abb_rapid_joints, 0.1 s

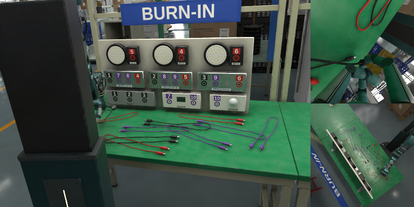R joints -8 23 68 3 -96 -158, 391 92 61, -70 18 -69, -68 16 72, 23, tips 0 30 106, 12 7 149, -13 8 150. Torso joints 768. Base. Camera -819 -360 676, 92 9 -39, 7 -100 -7
MoveAbsJ [-8.3,23.3,67.8,2.6,-96.5,-157.8], vmax, fine, tool0;
g_MoveTo 22.5;
Set_thumb [0.0,29.8,106.2];
Set_index [12.0,7.0,149.1];
Set_middle [-13.0,7.5,149.7];
Set_torso [767.6];
Set_base [0.0,0.0,0.0];

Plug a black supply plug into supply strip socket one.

MoveAbsJ [-4.0,23.4,70.8,5.2,-101.2,-147.0], vmax, fine, tool0;
g_MoveTo 7.7;
Set_thumb [0.0,29.7,106.3];
Set_index [-8.5,-4.8,134.7];
Set_middle [7.4,-4.1,135.6];
Set_base [-0.1,0.0,0.0];
